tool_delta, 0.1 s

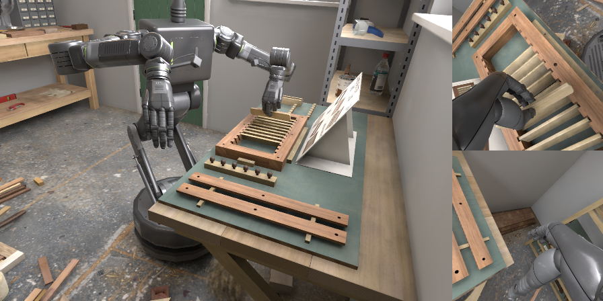R -140 347 734, 0 100 0, 20 0 -98, 96, tips 15 -12 123, 21 106 124, 4 106 125, -13 107 122, -28 104 102. L 204 445 1197, 19 93 32, 38 -37 84, 0, tips 15 -39 123, 24 -54 126, 7 -54 125, -10 -43 56, -22 -42 51. Base. Camera 1333, 2 47 88, 100 -5 0

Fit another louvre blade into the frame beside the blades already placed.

R500500500 L496446478495498501499t506459475i494522489m497521486r500500500l500500500
